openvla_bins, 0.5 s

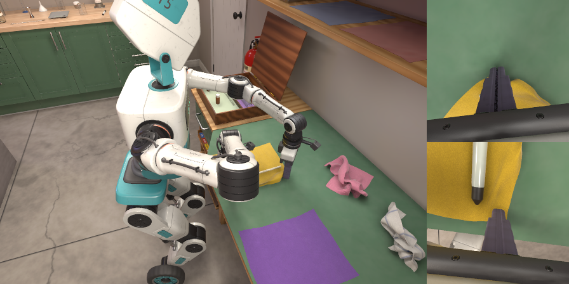R 59 186 1001, 2 75 66, 31 62 -72, 0. L 302 135 1055, 7 77 63, -45 59 -67, 2. Base. Camera 812, -1 -75 -66

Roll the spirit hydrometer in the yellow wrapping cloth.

127 123 128 127 126 128 60 128 128 128 128 128 128 3 128 128 128
